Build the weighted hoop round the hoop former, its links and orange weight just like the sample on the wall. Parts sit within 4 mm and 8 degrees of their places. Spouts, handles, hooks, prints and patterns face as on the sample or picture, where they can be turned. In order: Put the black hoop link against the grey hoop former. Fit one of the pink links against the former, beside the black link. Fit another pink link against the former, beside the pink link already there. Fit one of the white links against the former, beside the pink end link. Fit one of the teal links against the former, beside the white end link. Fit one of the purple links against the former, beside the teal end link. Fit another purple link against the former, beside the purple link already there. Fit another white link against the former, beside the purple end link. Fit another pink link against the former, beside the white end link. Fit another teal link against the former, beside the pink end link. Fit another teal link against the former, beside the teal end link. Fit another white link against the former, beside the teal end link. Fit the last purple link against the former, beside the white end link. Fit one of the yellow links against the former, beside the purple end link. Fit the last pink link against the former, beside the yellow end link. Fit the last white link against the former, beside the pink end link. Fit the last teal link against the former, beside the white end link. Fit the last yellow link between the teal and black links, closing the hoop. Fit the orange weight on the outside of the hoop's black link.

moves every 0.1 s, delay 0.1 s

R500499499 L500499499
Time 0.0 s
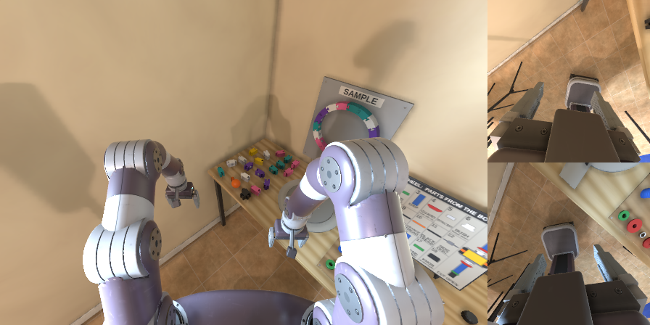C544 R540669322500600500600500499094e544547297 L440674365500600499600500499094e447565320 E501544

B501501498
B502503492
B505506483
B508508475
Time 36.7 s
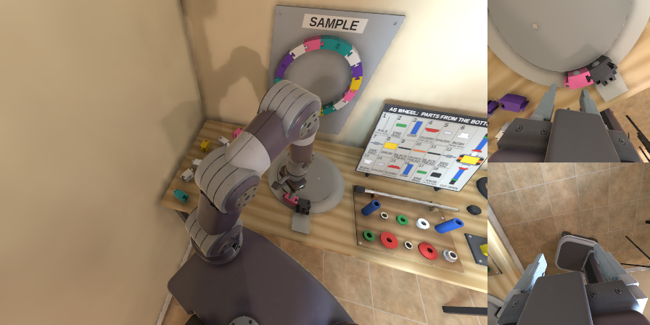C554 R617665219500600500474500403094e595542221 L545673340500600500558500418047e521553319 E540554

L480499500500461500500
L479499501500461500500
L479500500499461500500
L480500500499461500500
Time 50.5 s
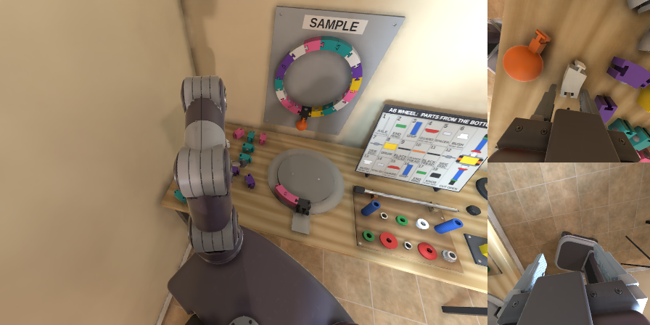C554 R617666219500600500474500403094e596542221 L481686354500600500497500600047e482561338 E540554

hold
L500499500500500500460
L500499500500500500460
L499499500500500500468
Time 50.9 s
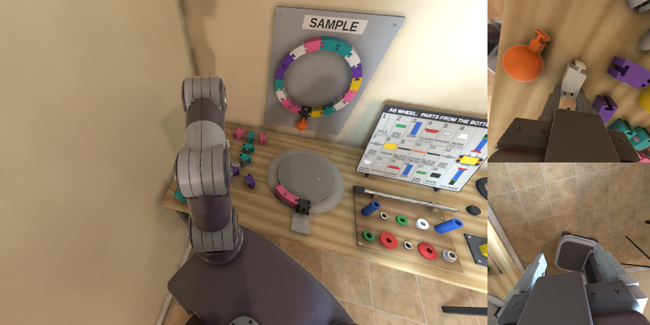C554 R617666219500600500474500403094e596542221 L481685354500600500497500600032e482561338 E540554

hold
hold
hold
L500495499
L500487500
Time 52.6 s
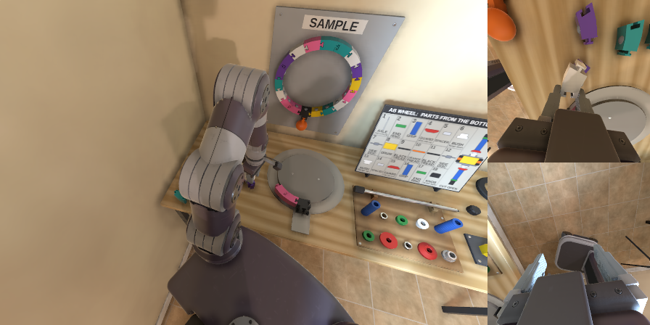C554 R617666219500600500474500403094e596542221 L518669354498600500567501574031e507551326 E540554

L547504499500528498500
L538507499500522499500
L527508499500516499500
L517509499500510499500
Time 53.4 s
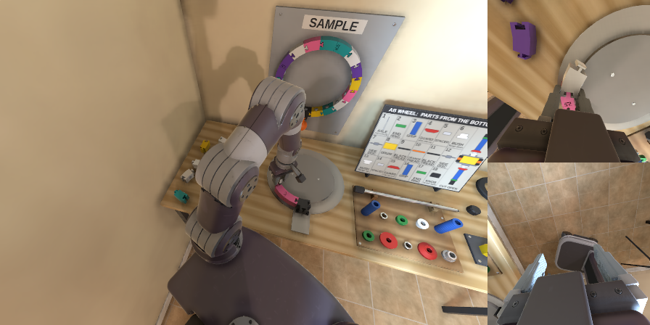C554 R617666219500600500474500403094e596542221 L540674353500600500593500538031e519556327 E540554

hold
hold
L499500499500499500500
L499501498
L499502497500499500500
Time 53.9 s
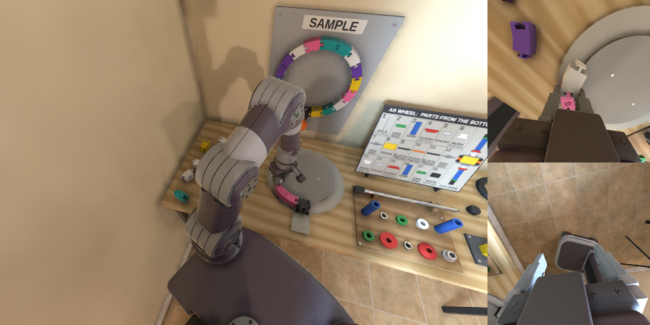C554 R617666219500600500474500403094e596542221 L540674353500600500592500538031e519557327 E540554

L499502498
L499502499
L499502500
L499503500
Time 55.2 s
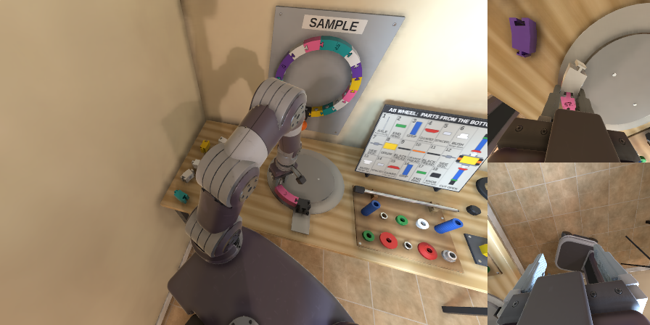C554 R617666219500600500474500403094e596542221 L540675352500600500592500539031e519557326 E540554

L499502500
L499503500
L499503500
L499502500
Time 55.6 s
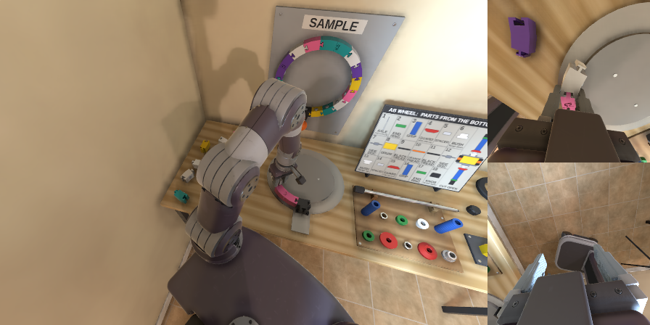C554 R617666219500600500474500403094e596542221 L540676352500600500592500539031e520558327 E540554

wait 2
L499501500
L500502499500499500500
L501502499
L502502499
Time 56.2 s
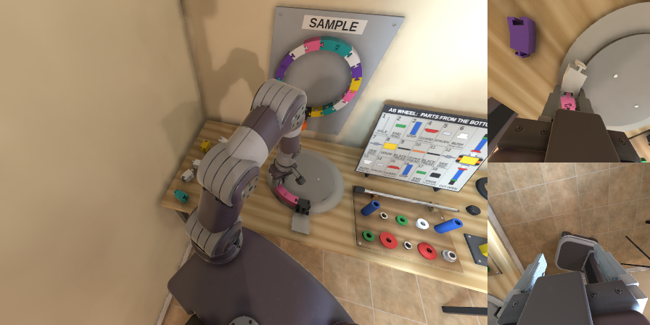C554 R617666219500600500474500403094e596542221 L541676353500600500592500540031e520558327 E540554

L502504499
L501508499
L500513499
L499515499
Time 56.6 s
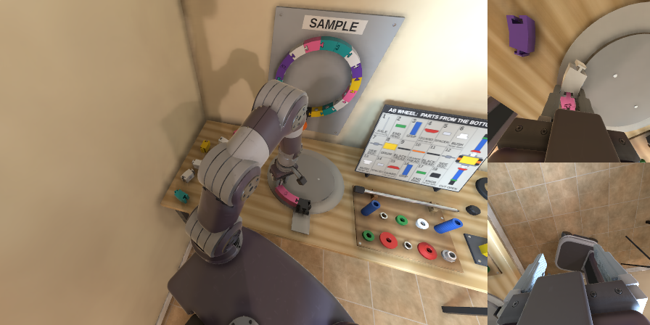C554 R617666220500600500474500403094e596542222 L541677353499600501592501540031e521560328 E540554

L499511499
hold
hold
L500505499
L500500500500500500500
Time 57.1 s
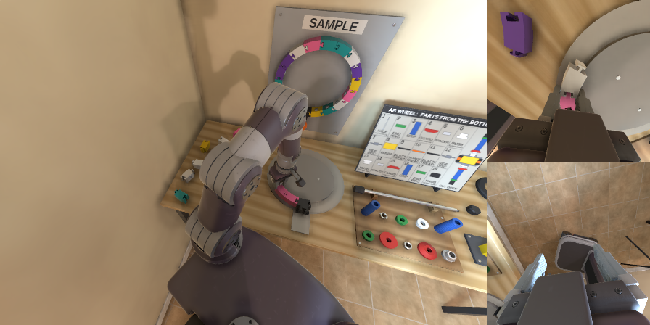C554 R617666219500600500474500403094e596542221 L541680353500600501592500540031e522561329 E540554

hold
hold
L499499500
L499499500500500500515
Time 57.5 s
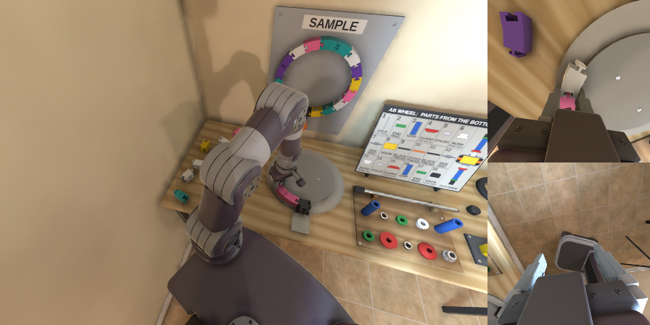C554 R617666219500600500474500403094e596542221 L541680352499600500592500540031e521560328 E540554

hold
hold
hold
hold
L499489499500500499500
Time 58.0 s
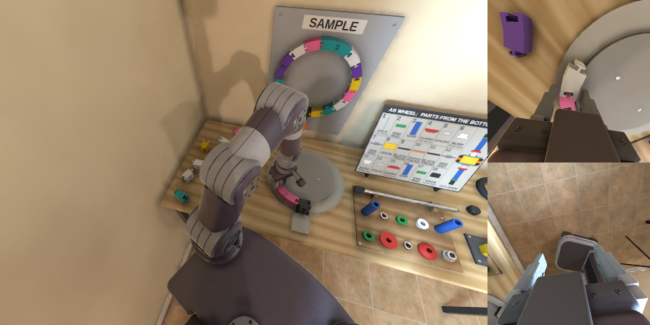C554 R617666219500600500474500403094e596542221 L541680352499600500592501540046e521560328 E540554

L500477499
L509481504
L520496511
L518507510499501500500
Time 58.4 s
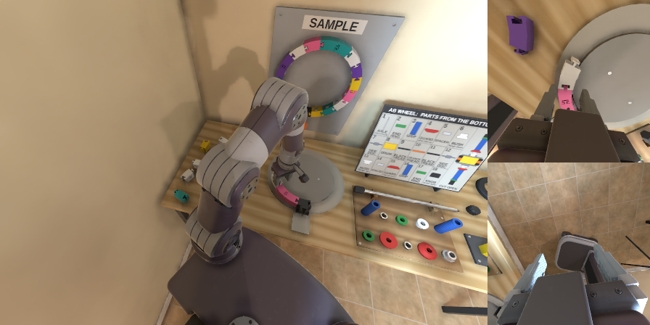C554 R617666219500600500474500403094e596542221 L545674355500600501592500540046e522558327 E540554

L508512505
L500513501
L497514499
L497516498
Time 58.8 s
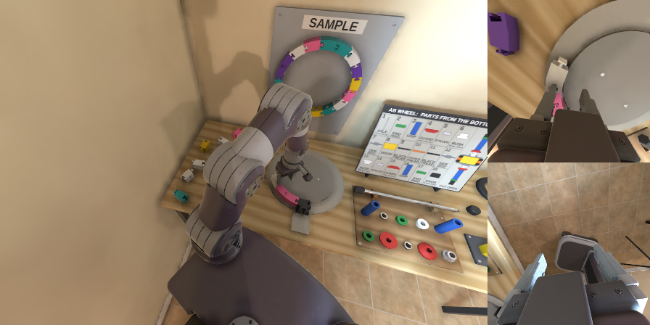C554 R617666219500600500474500403094e596542221 L547678356500600500592500539046e524562330 E540554

L498516499
L498513499
L498509499
L498508499
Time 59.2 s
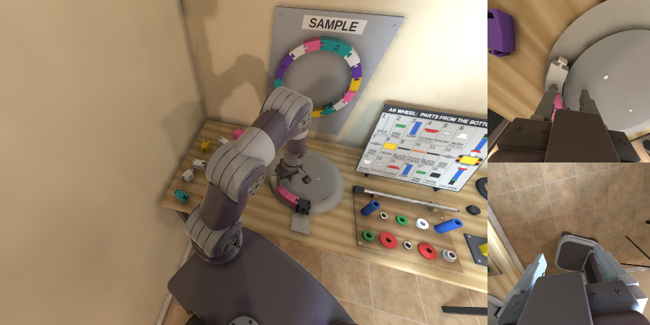C554 R617666220500600500474500403094e596542221 L547681356499600500592501539046e525564331 E540554

hold
L498503499
L498495499
L495490502500503499500
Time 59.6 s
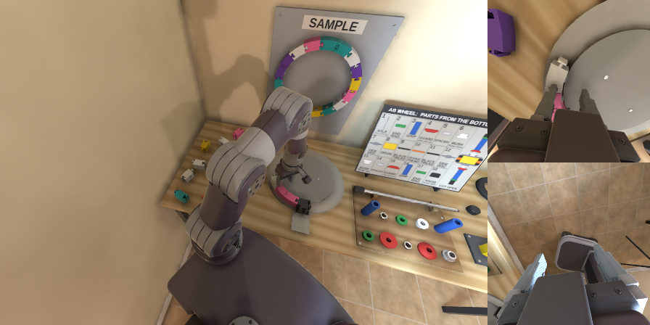C554 R617666219500600500474500403094e596542221 L547681356499600500592501539046e525564330 E540554

L493487507501508499500
L488487512501514500500
L484487518500520500500
L480490525500527500500
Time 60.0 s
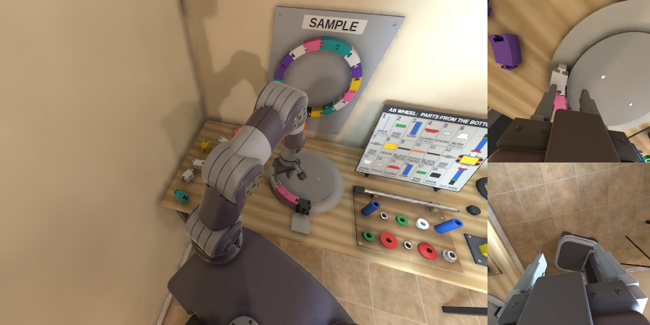C554 R617666219500600500474500403094e596542221 L544676360500600500597500525046e522561330 E540554

L476493529500532500500
L474496531501534500500
L474497532501534500500
L474498531501535501500
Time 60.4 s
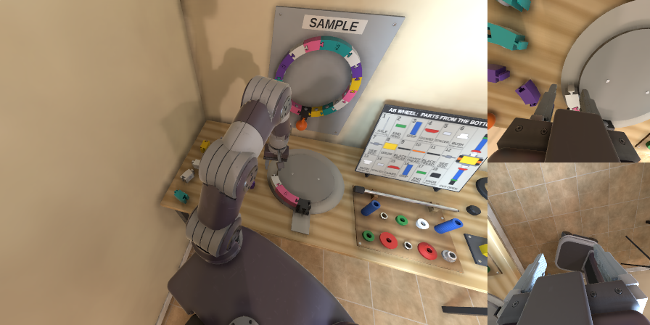C554 R617666219500600500474500403094e596542221 L533673374501600500596499473046e513561337 E540554

L474499531501535501500
L474500531501535501500
L474500531501535501500
L474500531501535501500
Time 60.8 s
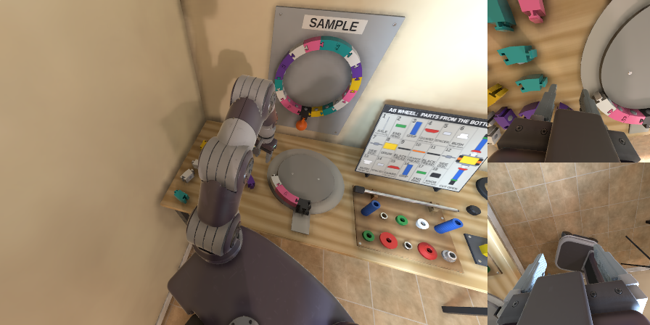C554 R617666219500600500474500403094e596542221 L523673385500600500574499433046e508564342 E540554

L475499531501534500500
L475499531501534500500
L475500531501535501500
L476501529501533501500
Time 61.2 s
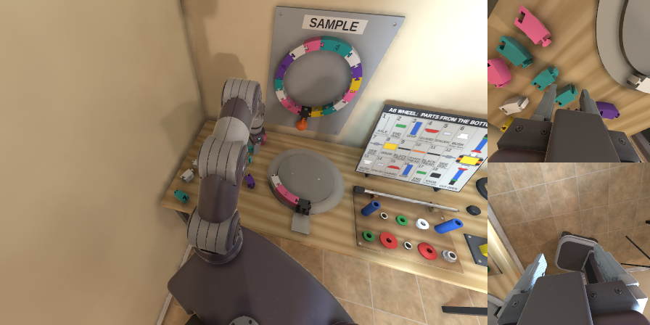C554 R617666219500600500474500403094e596542221 L512673400500600500526500404046e500570350 E540554

L477502527501531501500
L481503522501526500500
L485506517501520500500
L490507512501514501500
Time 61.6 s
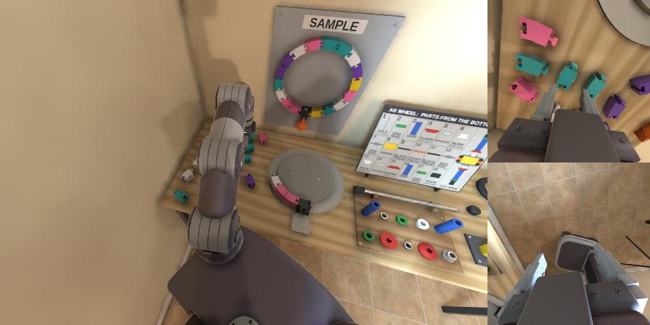C554 R617666219500600500474500403094e596542221 L503675410501600500488500401046e495577355 E540554

L494506507501508501500
L497503503501504500500
hold
hold
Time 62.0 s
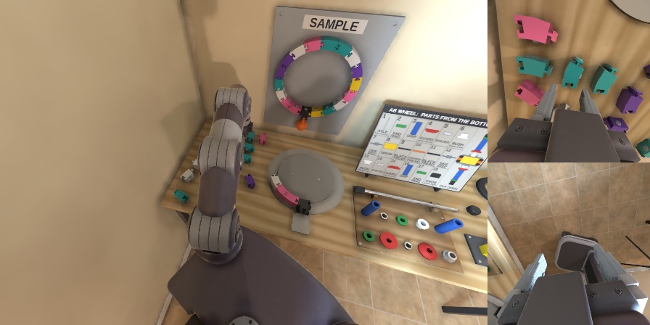C554 R617666219500600500474500403094e596542221 L502677412500600500480500402046e495580357 E540554

hold
hold
L502505499
L502512499
L501515499
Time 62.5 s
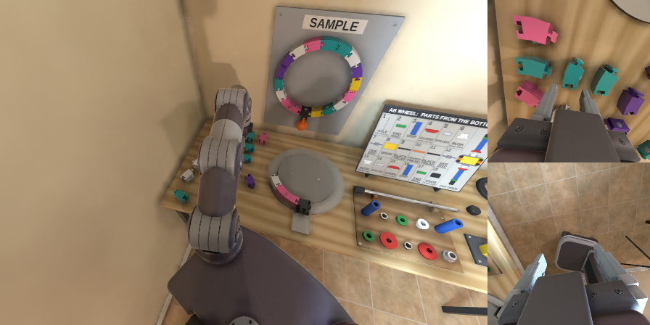C554 R617666219500600500474500403094e596542221 L502679412500600500480500402046e495581357 E540554

L500515499
L500512499500501500500
L500509499
L500504500
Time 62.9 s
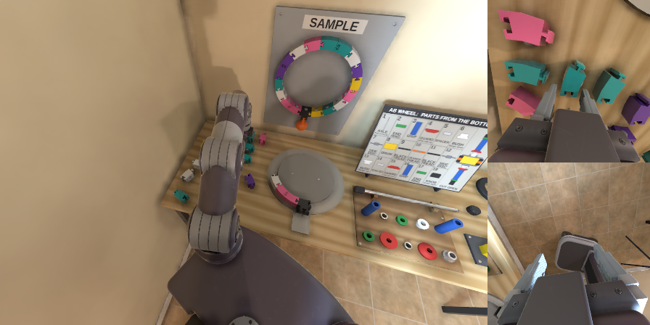C554 R617666219500600500474500403094e596542221 L502685412500600500479500402046e495585358 E540554

hold
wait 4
L500499498
hold
hold
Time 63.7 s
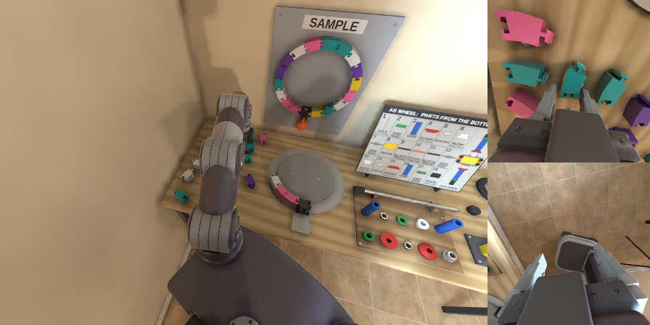C554 R617666219500600500474500403094e596542221 L503686412500600500479500402046e495586358 E540554

hold
L499499500500500500460
L499499500500500500460
L499499499500500500468
L500499499
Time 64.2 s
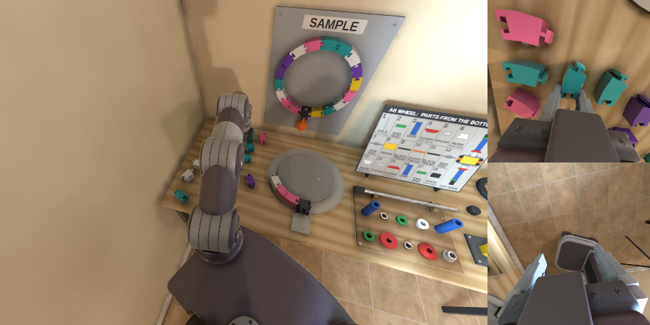C554 R617666219500600500474500403094e596542221 L502686412500600500479500402032e495586358 E540554

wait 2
L500494499
L500486499
L500477499500499500500
L500471499
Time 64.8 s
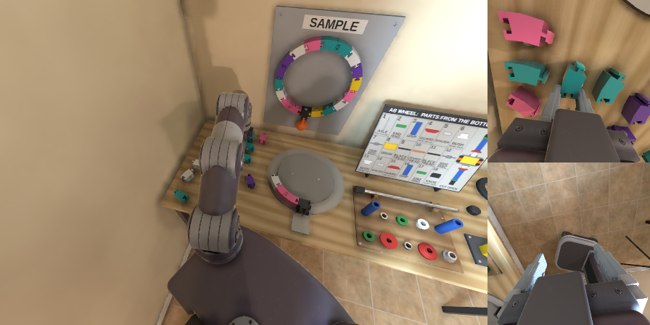C554 R617666219500600500474500403094e596542221 L502682412500600500479500402032e495582357 E540554

L502471496500496500500
L506476491500490500500
L511482484500483500500
L516488478499477499500
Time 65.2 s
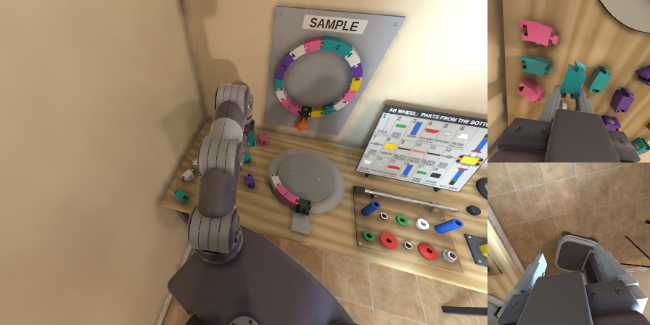C554 R617666219500600500474500403094e596542221 L504671410500600501490501401032e497573353 E540554

L520493473499471499500
L522497470499467500500
L523499467499465500500
L524499466499464499500
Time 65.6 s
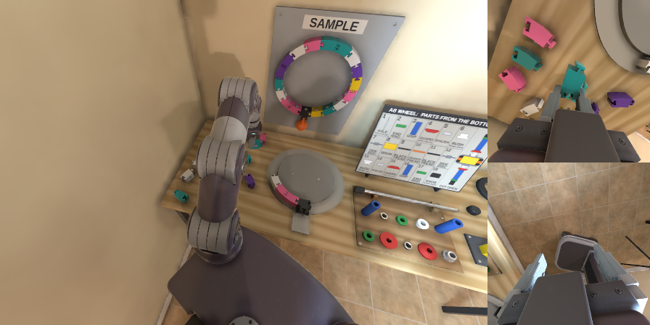C554 R617666219500600500474500403094e596542221 L513669398499600500533500406032e502566347 E540554

L524499467500463499500
L524499467499463499500
L524499467499464499500
L524499467499464499500
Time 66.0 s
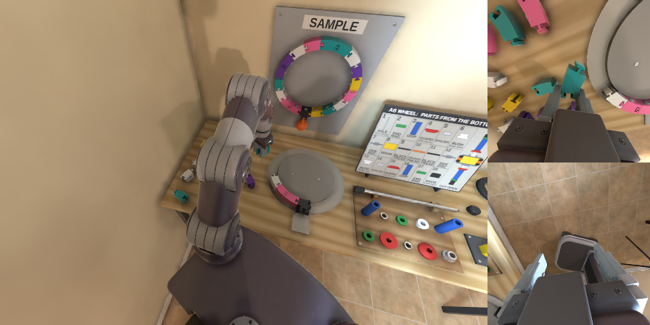C554 R617666219500600500474500403094e596542221 L523669384500600500577500436032e508561339 E540554

L524500468499465499500
L522501470499467499500
L519503474499471500500
L515506479500477500500
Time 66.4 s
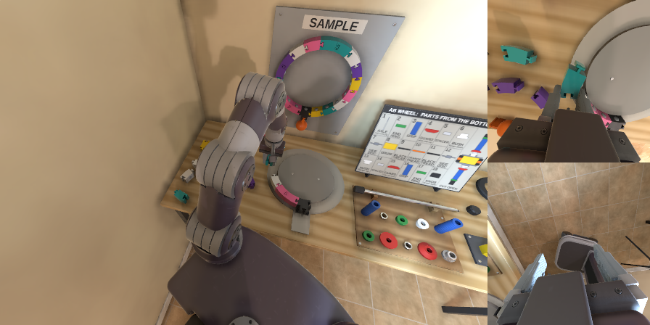C554 R617666219500600500474500403094e596542221 L533670372500600500598500481032e513558334 E540554

L510507485500483499500
L506507490500489499500
L503505494
L501502498500498500500
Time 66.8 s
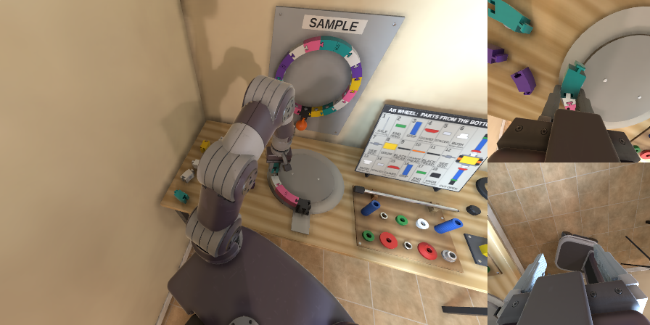C554 R617666219500600500474500403094e596542221 L537673366500600500600500503032e516559332 E540554

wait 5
L499499500
hold
hold
L498501499500499499500
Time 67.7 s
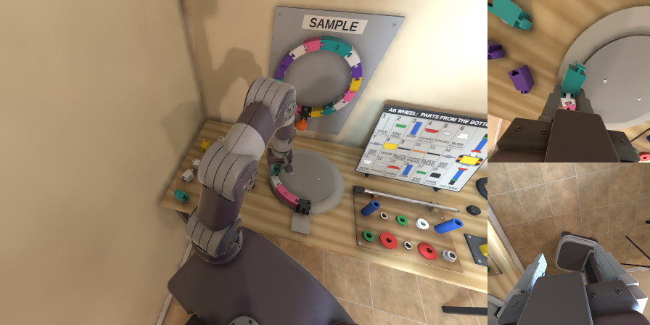C554 R617666219500600500474500403094e596542221 L538673366500600500600500504032e516559332 E540554

L497503498500498499500
L498504498
L499504499
L499503499
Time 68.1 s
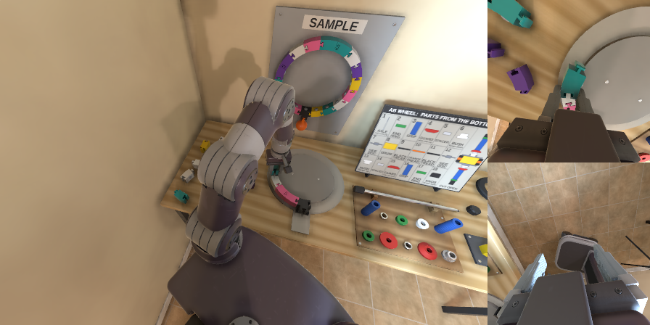C554 R617666219500600500474500403094e596542221 L537675365500600500600500506032e516560333 E540554

L499503499
hold
hold
hold
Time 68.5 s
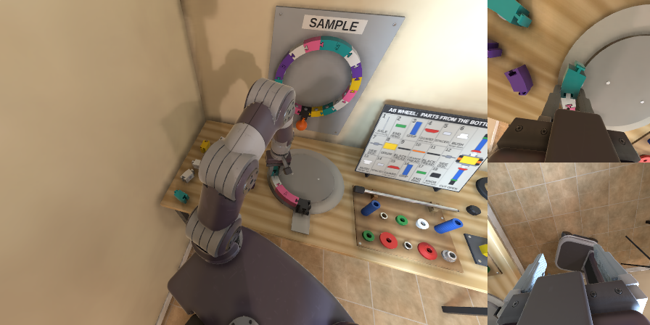C554 R617666219500600500474500403094e596542221 L537676365500600500600500506032e516561333 E540554

L500501498500501500500
L500503498500502500500
L500509498500502500500
L499514498
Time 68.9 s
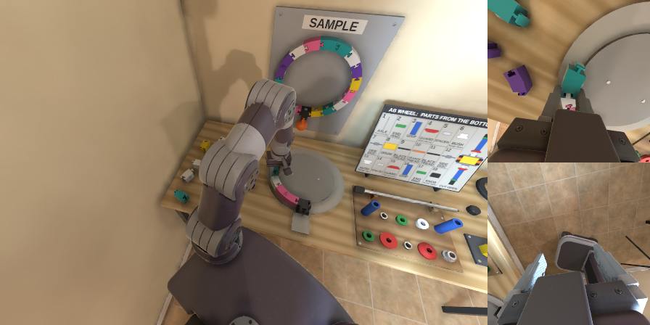C554 R617666219500600500474500403094e596542221 L538677365500600500600500504032e517562334 E540554

L499512498500501500500
hold
hold
hold
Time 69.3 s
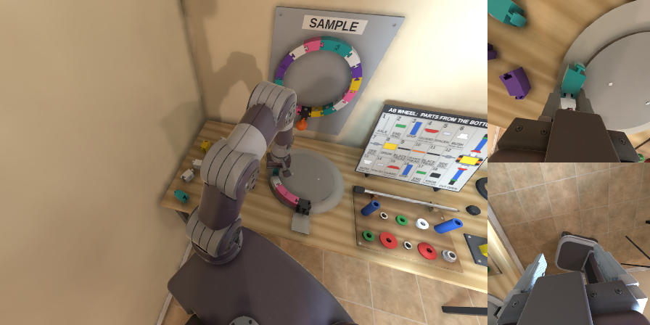C554 R617666219500600500474500403094e596542221 L538679365500600501600500503032e518563335 E540554

L499500500500500500500
hold
hold
hold
L499499500
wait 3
L499499499500500500515
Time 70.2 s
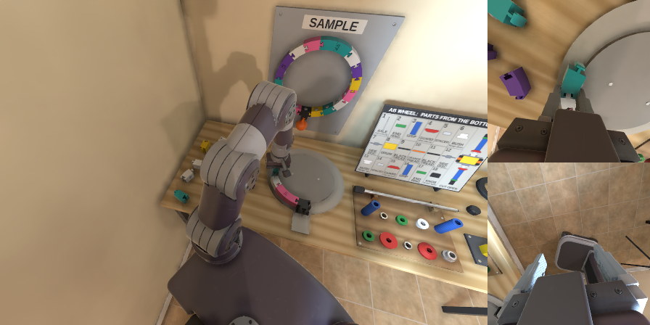C554 R617666219500600500474500403094e596542221 L537679365500600501600500503032e518563334 E540554

hold
hold
hold
L500497500
L500485499499500500500
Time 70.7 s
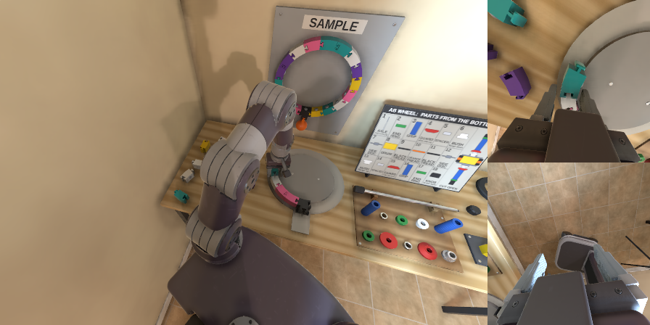C554 R617666219500600500474500403094e596542221 L537679365500600501600500503047e518563334 E540554

L502477499
L513486501
L523500503
L518509503
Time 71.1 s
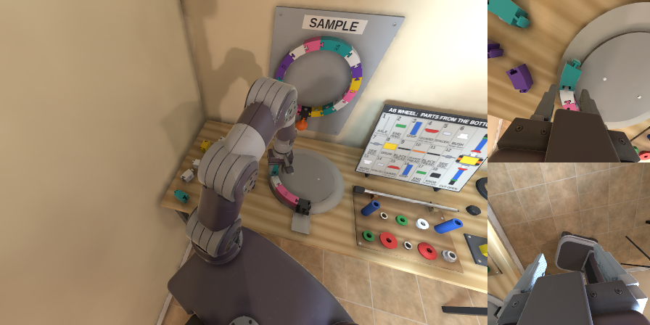C554 R617666219500600500474500403094e596542221 L541673366500600500600500503047e519561333 E540554

L506513501
L499514500
L497515499
L498517499
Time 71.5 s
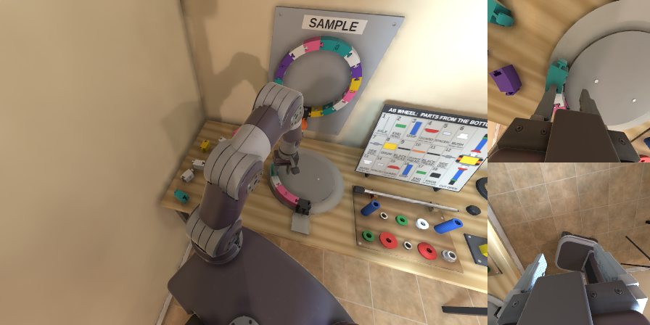C554 R617666219500600500474500403094e596542221 L545678367499600500600501503046e522565335 E540554

L498515499
L498512499
L498509499
L498508499
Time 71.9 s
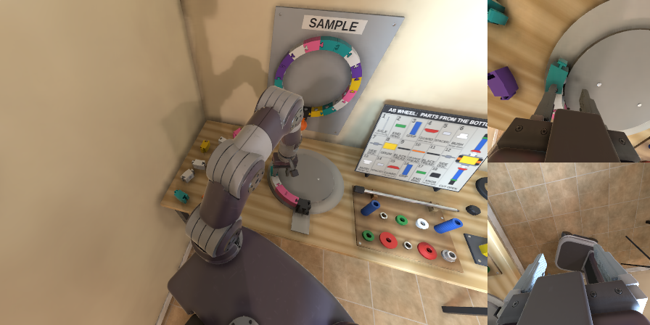C554 R617666220500600500474500403094e596542221 L544681367499600500600501503046e522567336 E540554

L498507499
L498500499
L496493499
L489488500
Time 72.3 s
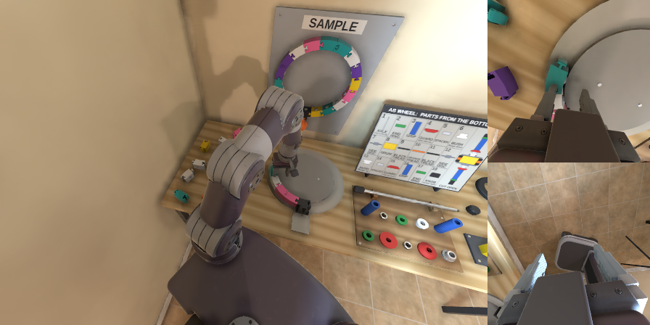C554 R617666219500600500474500403094e596542221 L544681366499600500600501503047e521566335 E540554

L480486500500501499500
L467487502
L455488503500502500500
L442491504500503500500
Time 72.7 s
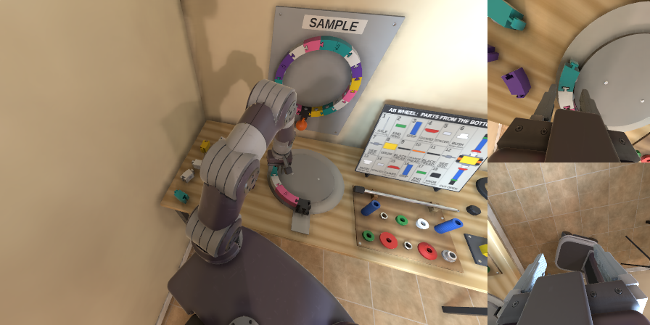C554 R617666219500600500474500403094e596542221 L534675367500600500600500502047e513560334 E540554

L434494505
L431496505500502501500
L430498504500503501500
L430499504500503501500
